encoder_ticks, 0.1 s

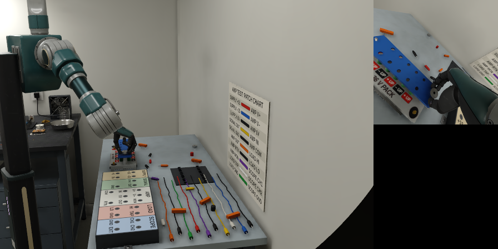R joints 7 54 -61 135 -7 -86 90, 322 -153 91, -1 1 -100, 95 -30 -1, 24, tips 16 27 124, 24 65 125, 6 66 125, -10 43 56, -22 42 50. Torso joints 889. Base. Camera -446 -1554 627, 61 75 -26, 78 -63 -1
2132,2664,1350,3582,1972,1071,3067,24,16,27,124,24,65,125,6,66,125,-10,43,56,-22,42,50,889,0,0,2048

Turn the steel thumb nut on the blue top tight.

2173,2788,1315,3581,2040,1345,2875,31,15,23,124,24,69,125,6,68,125,-10,43,60,-22,40,54,889,0,0,2048
